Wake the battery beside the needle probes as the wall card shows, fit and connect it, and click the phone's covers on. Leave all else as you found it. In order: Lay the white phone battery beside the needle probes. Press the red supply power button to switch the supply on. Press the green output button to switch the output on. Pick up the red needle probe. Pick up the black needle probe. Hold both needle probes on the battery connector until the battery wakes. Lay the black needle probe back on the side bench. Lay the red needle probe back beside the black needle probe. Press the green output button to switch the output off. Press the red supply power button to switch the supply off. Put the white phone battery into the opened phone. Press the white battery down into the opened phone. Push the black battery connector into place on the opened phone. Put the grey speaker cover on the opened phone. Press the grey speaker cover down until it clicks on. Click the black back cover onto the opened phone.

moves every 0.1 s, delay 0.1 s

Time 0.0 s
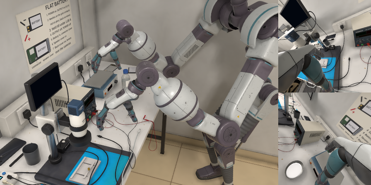C532 R450674591500600500403500474119t521486652i530630654m506630655e548697640 L474672466501600500597499525119t521514652i530370654m506370654e587689469

hold
R500495500e499495502 L500494500
R499484500500500501500e498485505 L499484500500500501500e501485497
R499474500e499474506 L499473500e502474495
R500471500e501470507 L500471500500500501500e504469496
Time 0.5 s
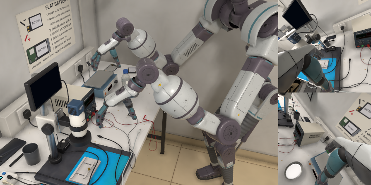C532 R450669591499600500403499474119t521486652i530630654m506630655e547694641 L474667466500600500597500525119t521514652i530370654m506370654e587686469

R501476500e504470507 L501476500e506470498
R501486500e509474508 L501487500500500499500e510474500
R501500500500500499500e510485508 L501499500e510484500
R500507500e506496506 L501508500500500499500e507496499
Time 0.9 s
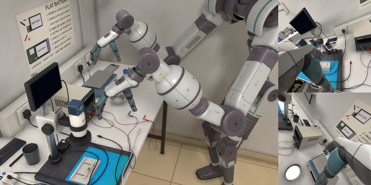C532 R450660591499600501403499474119t521486652i530630654m506630655e548681643 L474658466500600500597500525119t521514652i530370654m506370654e589674468

R501507500500500499500
R499498500
hold
hold
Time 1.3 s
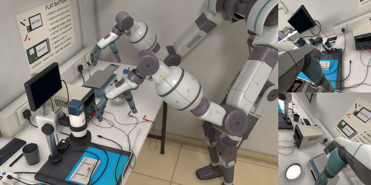C532 R450662591500600501403500474119t521486652i530630654m506630655e550680645 L474660466500600500597500525119t521514652i530370654m506370654e591673467

R501497508501498500500 L501500514500502499500
R503494520502496500500 L502501534500505497500
R506495534501498499500 L502502550500508496500
R510500543499502499500 L503501555500509496500
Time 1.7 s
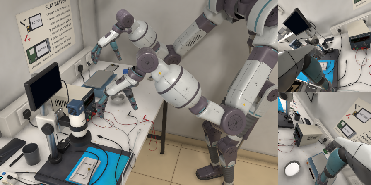C532 R451661597500600503404500471119t521486652i530630654m506630655e550680648 L475661475503600500598497520119t521514652i530370654m506370654e590673469

R513505545498506499500 L504501554501510496500
R515507544497508500500 L504501552501511497500
R515508543496509500500 L504502552501511498500
R515509543496510500500 L505502553501511499500
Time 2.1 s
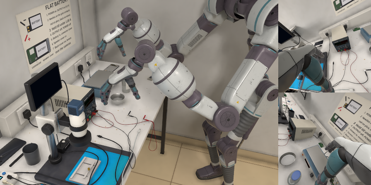C532 R457663615500600498402500480119t521486652i530630654m506630655e558683658 L477661497507600499600493505119t521514652i530370654m506370654e586675477

R511507533498508500500 L505502553501512500500
R506504516499504500500 L505501553502513500500
L505500552502513501500e495500507
L505501551503513501500e497497500
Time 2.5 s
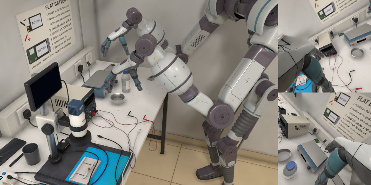C532 R461665626499600494401499489119t521486652i530630654m506630655e567686664 L480662520507600499599493487119t521514652i530370654m506370654e584677484

L506501551503514502500e497500506
L507501552504515503500e497499502
L507501553505515503500e497498499
L506499551505516503500
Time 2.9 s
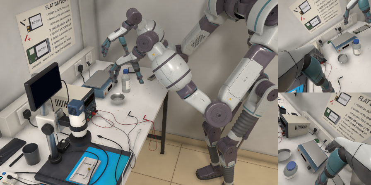C532 R461666626500600495401499489119t521486652i530630654m506630655e567686664 L483663542503600501594497467119t521514652i530370654m506370654e583677485

L505499537504512503500
L502501517
L500500503502501500500
hold
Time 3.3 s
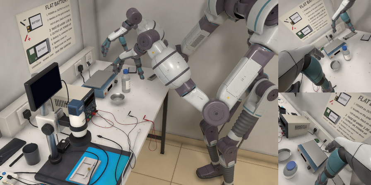C532 R461665626500600495401499489119t521486652i530630654m506630655e567686664 L485663555501600505589501454119t521514652i530370654m506370654e581677488

L500500499
B500501500
B501504500
B502509500
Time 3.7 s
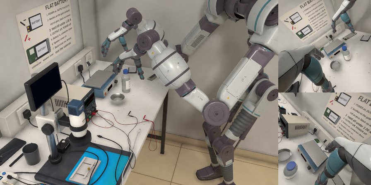C532 R461665626500600495401499489119t521486652i530630654m506630655e567686664 L485662555501600506589501454119t521514652i530370654m506370654e582677488

B504513500
B505517500
B506521500
B507525500
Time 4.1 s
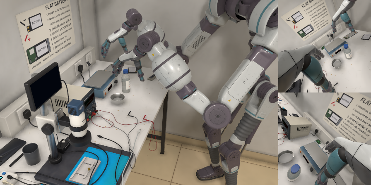C532 R461665619500600495401499489119t521486652i530630654m506630655e567686659 L485662548501600506589501454119t521514652i530370654m506370654e581677483

B508528500
B508531500
B509534500
B509536500
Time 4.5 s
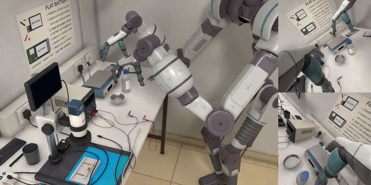C532 R461665607500600495401499489119t521486652i530630654m506630655e567686647 L485662536501600506589501454119t521514652i530370654m506370654e581677471

B510537500
B510538500
B511539499
B511539499
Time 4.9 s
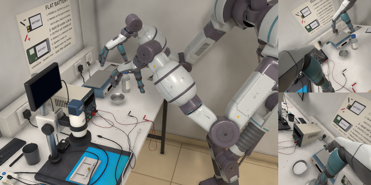C532 R461665590500600495401499489119t521486652i530630654m506630655e567686630 L485662519501600506589502454119t521514652i530370654m506370654e581677455

B511539500
B510538500
B510537500
B509535500
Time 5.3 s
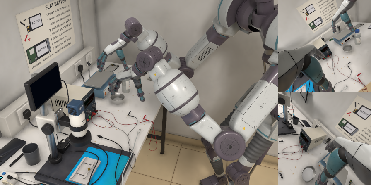C532 R461665574500600495401499489119t521486652i530630654m506630655e567686613 L484663502501600506589502454119t521514652i530370654m506370654e581677438

B509533500
B508530500
B507527500
B506523500
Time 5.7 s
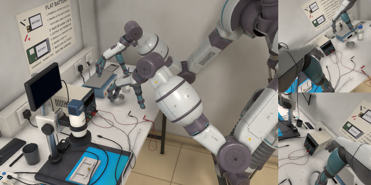C532 R461665559500600495401499489119t521486652i530630654m506630655e567686599 L484662488501600506589502454119t521514652i530370654m506370654e581677423

B505520500
B504516500
B503512500
B502507500
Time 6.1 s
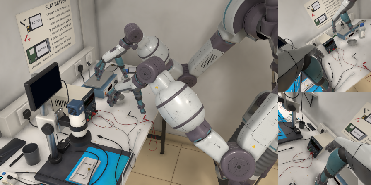C532 R461665551500600495401499489119t521486652i530630654m506630655e567686590 L485662480501600506589502454119t521514652i530370654m506370654e581677414

hold
hold
hold
hold
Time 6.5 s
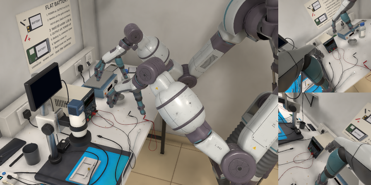C532 R461665550500600495401499489119t521486652i530630654m506630655e567686588 L485662479501600506589502454119t521514652i530370654m506370654e581677412

hold
hold
R504503521t500502501i500497501m500497500
R508506543500501500500t500507502i500496501
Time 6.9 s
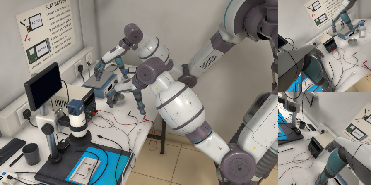C532 R461665550500600495401499489119t521487652i530630654m506630654e567686588 L485662479501600506589502454119t521514652i530370654m506370654e581677412

R510508555500502500500t500501500i500499500m500499500
R510507554501502500500t500502500i500498500m500497500
R510508552t500503500i500495500m500495500
R509507551501501500500t500506500i500494500m500495500
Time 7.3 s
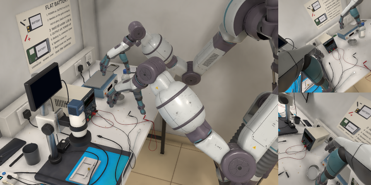C532 R466669573499600496400499491115t522491653i530625654m506626654e576686598 L485662479501600506589502454119t521514652i530370654m506370654e581677412

R509508552501502500500t500506500i500495500m500495500e521499520
R509507553t500506500i500495500m500495500e520498518
R510508552501501500500t500505500i500495500m500495500e520497518
R510507552501502500500t500505500i500495500m500495500e519496518
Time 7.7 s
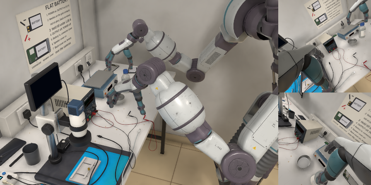C532 R470672595499600496400499492099t522499653i530617655m506620654e585686607 L485662479501600506589502454119t521514652i530370654m506370654e581677412

R510509552t500505500i500496500m500495500e518496517
R509508552501502500500t500505500i500495500m500495500e516495517
R509508552t500505500i500495500m500495500e515494516
R509507552501501500500t500505500i500495500m500495500e514494515
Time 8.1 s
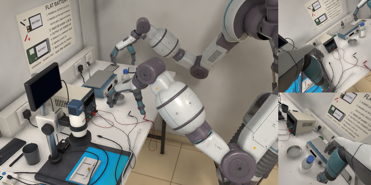C532 R474675617499600497400499495087t522505653i530611654m506613654e593684614 L485662479501600506589502454119t521514652i530370654m506370654e581677412

R510507552501502500500t500505500i500496500m500495500e513493514
R510508552t500505500i500495500m500495500e512493514
R509508551502502500500t500505500i500495500m500495500e510493514
R509509551t500505500i500495500m500495500e509493514
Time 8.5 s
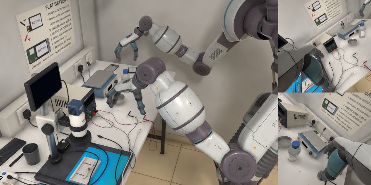C532 R479678639499600498400499497075t522511653i530605654m506607654e599682620 L485662479501600506589502454119t521514652i530370654m506370654e581677412

R509511551t500505500i500495500m500495500e508493512
R509515549501502500500m500495500
R509525543t500508500i500495500m500497500
R507535536501502500500t499500500i500499500m500499500
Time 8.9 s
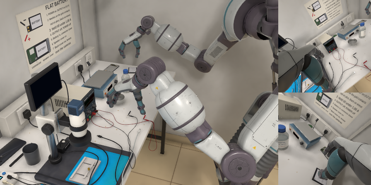C532 R483684660499600499400499499063t522516653i530599654m506601654e602679625 L485662479501600506589502454119t521514652i530370654m506370654e581677412

R505543530501502500500t500499500m500499500
R504543524502502500500
R503529513
hold
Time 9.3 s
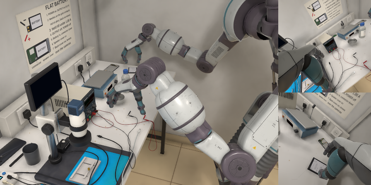C532 R485701672500600499400500501062t521517653i530598654m506600654e606680625 L484662479501600506589502454119t521514652i530370654m506370654e581677412

R500501499
hold
hold
hold
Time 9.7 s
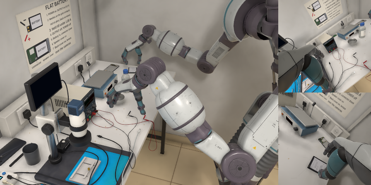C532 R485702672500600500400500501062t521517653i530599654m506599654e607680625 L485662479501600506589502454119t521514652i530370654m506370654e581677412

hold
R499513499
R499526498500499499500
R500527498
R499517500e500505493
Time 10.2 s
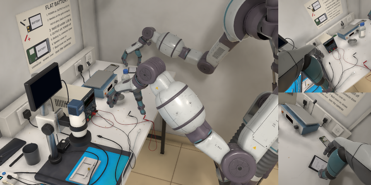C532 R485708671500600500400500500062t521517653i530599654m506599654e607681624 L485662479501600506589502454119t521514652i530370654m506370654e581677412

R500512500
R500510500
R500506500
hold
